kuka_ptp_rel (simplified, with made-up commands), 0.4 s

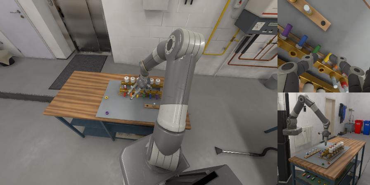R joints 38 36 26 108 -30 48 -111, 559 -134 126, 0 6 -100, -11 99 6, 28, tips 0 -27 175, 30 125 157, 0 25 178, -30 125 157. Torso joints 837. Base. Head -22 51. Camera 11 128 861, 59 -24 -77, -38 -92 0

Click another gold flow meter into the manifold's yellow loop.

PTP_REL {A1 11.57, A2 -4.93, A3 0.01, A4 12.33, A5 2.28, A6 -7.91, A7 -6.95}
GRIP(28.5)
